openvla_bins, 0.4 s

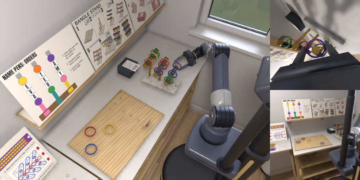R 309 -179 1672, -85 51 11, 50 73 46, 67. Base. Camera 2078, 0 -64 -77

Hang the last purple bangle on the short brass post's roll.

115 149 115 128 128 128 132 128 128 128
